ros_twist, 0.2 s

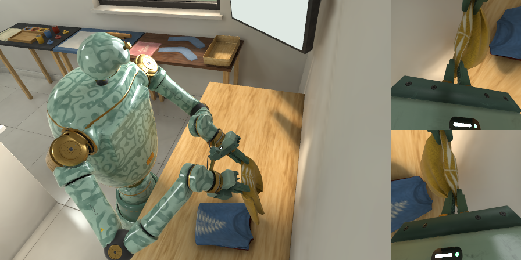R 574 -89 266, 66 40 -63, 63 16 76, 8. L 549 24 266, 78 -6 -63, -63 -15 -76, 9. Base. Camera 635 -547 1015, -30 64 -71, 94 34 -9

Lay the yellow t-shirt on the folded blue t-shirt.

right_twist: {linear: {x: 0.000, y: 0.000, z: 0.000}, angular: {x: 0.00, y: 0.00, z: 0.00}}
right_gripper: {position: 0.005}
left_twist: {linear: {x: 0.000, y: 0.000, z: 0.000}, angular: {x: 0.00, y: 0.00, z: 0.00}}
left_gripper: {position: 0.006}
cmd_vel: {linear: {x: -0.004, y: -0.175}, angular: {z: 0.00}}
